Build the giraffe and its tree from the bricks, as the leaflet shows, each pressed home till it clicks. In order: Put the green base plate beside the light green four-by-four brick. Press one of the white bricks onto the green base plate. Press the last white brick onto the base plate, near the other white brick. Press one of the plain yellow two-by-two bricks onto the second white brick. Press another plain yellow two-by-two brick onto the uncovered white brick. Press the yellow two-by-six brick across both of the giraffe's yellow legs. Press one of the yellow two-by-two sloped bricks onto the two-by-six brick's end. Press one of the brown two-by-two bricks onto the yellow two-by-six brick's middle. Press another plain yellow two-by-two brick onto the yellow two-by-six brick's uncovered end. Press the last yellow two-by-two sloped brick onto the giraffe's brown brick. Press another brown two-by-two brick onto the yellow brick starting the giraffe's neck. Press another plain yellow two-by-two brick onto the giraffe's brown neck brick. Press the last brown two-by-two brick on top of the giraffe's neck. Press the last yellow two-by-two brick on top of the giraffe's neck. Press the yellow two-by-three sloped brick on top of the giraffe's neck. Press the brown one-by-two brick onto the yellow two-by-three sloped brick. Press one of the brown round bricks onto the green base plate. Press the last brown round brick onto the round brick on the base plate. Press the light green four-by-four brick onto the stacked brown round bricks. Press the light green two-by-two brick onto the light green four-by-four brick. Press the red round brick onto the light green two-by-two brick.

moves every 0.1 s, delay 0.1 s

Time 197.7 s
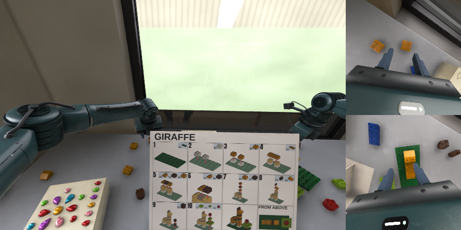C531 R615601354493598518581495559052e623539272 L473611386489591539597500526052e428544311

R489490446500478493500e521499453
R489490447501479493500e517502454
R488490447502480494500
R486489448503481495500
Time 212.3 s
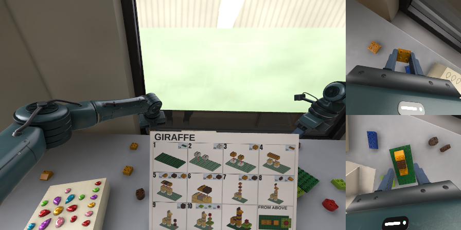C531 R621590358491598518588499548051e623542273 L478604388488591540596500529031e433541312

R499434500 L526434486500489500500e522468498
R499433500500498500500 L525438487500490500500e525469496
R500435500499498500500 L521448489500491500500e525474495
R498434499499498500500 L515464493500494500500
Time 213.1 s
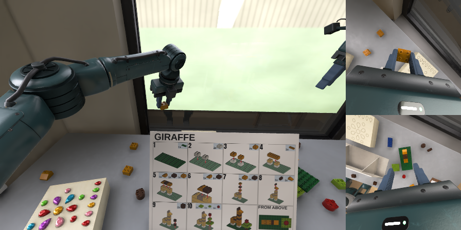C531 R618535356489598516583500555051e609517283 L492567380481591536588500547031e447523310

R456503470499489499500e526506474 L501501500500500500500
R453517469498488499500e524512476 L500501500
R451524467498487499500e520513481
R448525466498487499500
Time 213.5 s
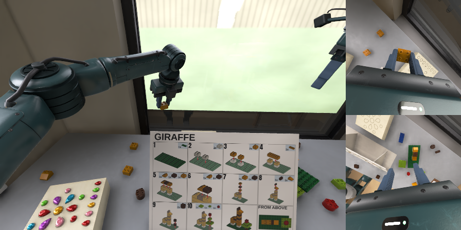C531 R600534345490599513573499568051e618518273 L492567381481591536588500547031e447523310

R447525465498487500500
R446525465498487499500
R447525465498487499500
R447525465498487499500e500503502
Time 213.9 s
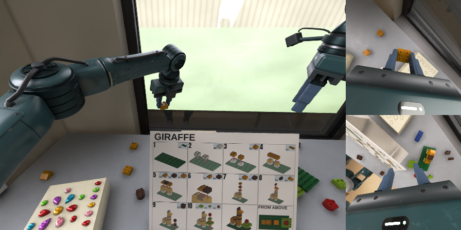C531 R582543332490599509561499579051e622523269 L492567380481591536588500547031e447523310

R447525466499487499500e497500505
R446525465499486499500e493500511
R446525465498486499500e488497516
R446525464498487499500
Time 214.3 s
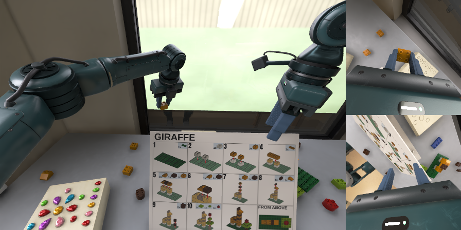C531 R557554316492600506543498590051e621523272 L492567381481591536588500547031e447523310

R446525464498487499500
R447525465499487499500
R447525465499487499500
R446525464499486499500
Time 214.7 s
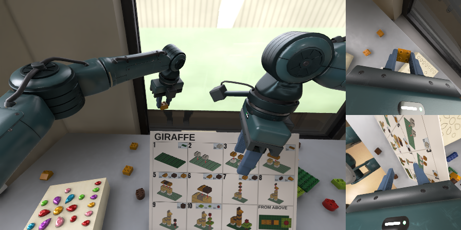C531 R538563302494600503527499596051e611521282 L492567381481591536588500547031e447523310

R447525465499487499500
R447524465499487499500
R446525464499487499500
R447526465499487499500
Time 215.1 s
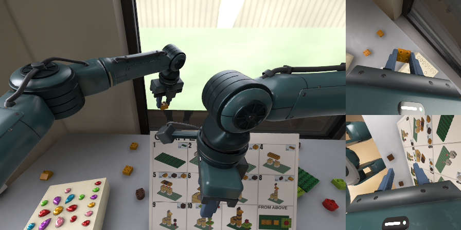C531 R514574286497600501506499600051e591519296 L492567380481591536588500547031e447523310

R452534468499487499500
R459542473500489499500
R470553480500492500500
R481559488500494500500
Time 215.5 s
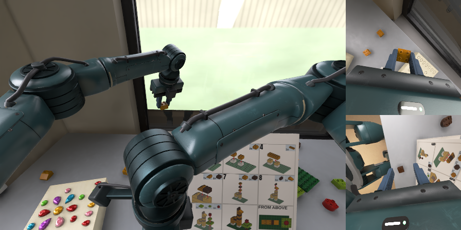C531 R495588273500600501488499599051e563522304 L492567381481591536588500547031e447523310

R492558494499496500500
R497547498e489523503
R500528500500499501500
hold
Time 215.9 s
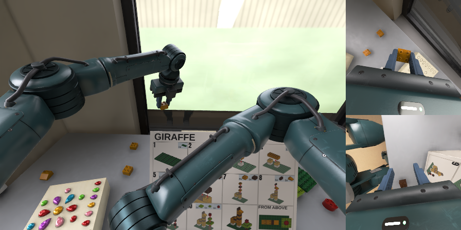C531 R490611269500600500482500598051e552534307 L492567380481591536588500547031e447523310

R500501500500500500500
hold
hold
hold
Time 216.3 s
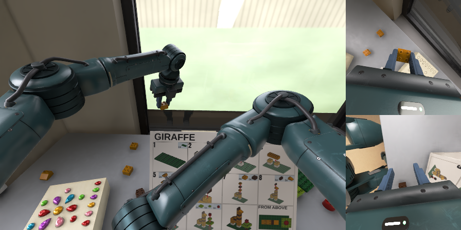C531 R490613270500600500481500598051e551535307 L492567380481591536588500547031e447523310

B500498500
B500495500
B499492500
B499490500
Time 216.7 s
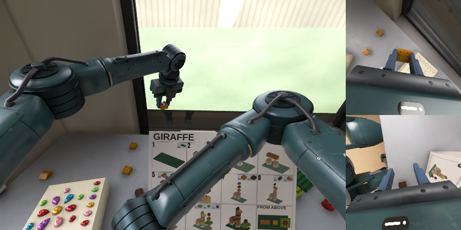C531 R490613270500600500481500598051e551535307 L492567381481591536588500547031e447523310

B499487500
B499484500
B498481500
B498478500
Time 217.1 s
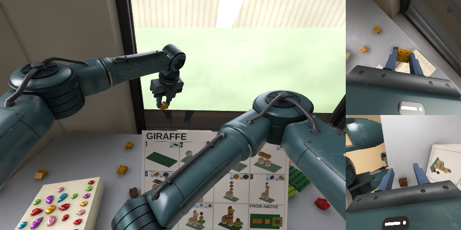C531 R490613270500600500482500598051e551535307 L492567380481591536588500547031e446523310

B497476500
B497474500
B497471500
B497469500
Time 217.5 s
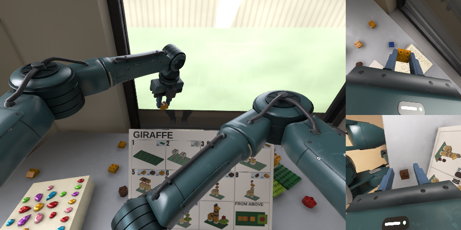C531 R490613270500600500482500598051e550535307 L492567381481591536588500547031e446523310

B497467500
B497465500
B497464500
B497462500
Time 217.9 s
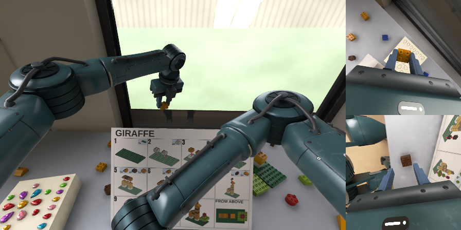C531 R490613270500600500482500598051e550535307 L492567381481591536588500547031e445523310

B496461500
B496461500
B496460499
B496459499
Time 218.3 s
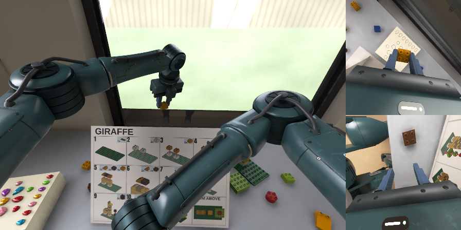C531 R490613270500600500482500598051e549535307 L492567381481591536588500547031e445523310

B496459500
B496459500
B496459500
B496459500
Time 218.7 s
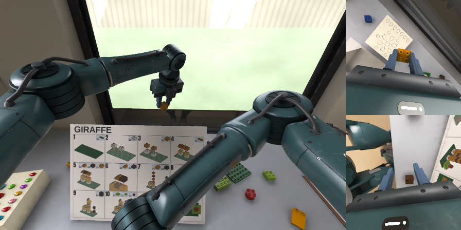C531 R490613270500600500482500598051e549535307 L492567380481591536588500547031e445523310

B497460500
B497462500
B496463500
B496464500
